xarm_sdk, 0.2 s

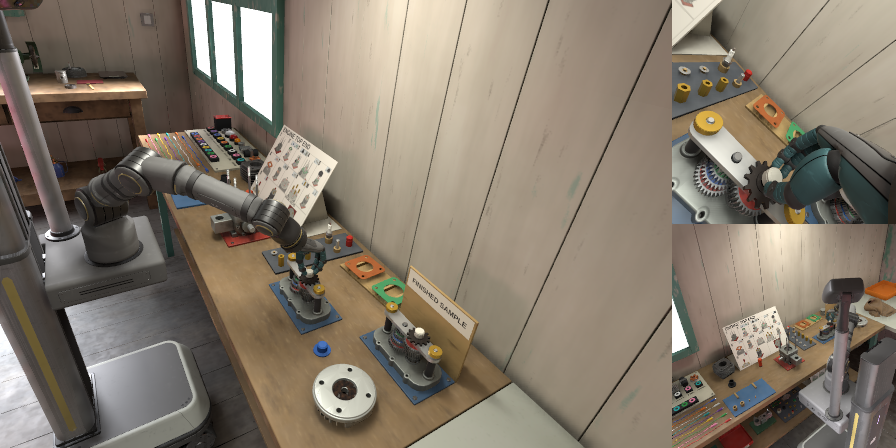R 469 -412 125, 2 1 -100, 100 -2 2, 14, tips 13 25 105, 20 52 105, 6 51 105. Base. Camera 70 -1084 726, 49 71 -51, 85 -53 8
arm.set_servo_cartesian([468.7, -411.9, 125.0, 178.9, -0.4, 88.8])
arm.set_gripper_position(147)
arm.move_thumb(13.3, 25.1, 104.6)
arm.move_index(19.6, 52.4, 105.2)
arm.move_middle(5.7, 50.9, 105.5)
base.move(0.0, 0.0, 0.0)

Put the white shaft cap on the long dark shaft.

arm.set_servo_cartesian([468.4, -412.1, 121.1, 178.9, -0.5, 88.8])
arm.set_gripper_position(0)
arm.move_thumb(13.3, 35.3, 101.6)
arm.move_index(19.0, 47.6, 103.4)
arm.move_middle(5.3, 44.0, 102.5)
base.move(0.0, 0.1, 0.0)
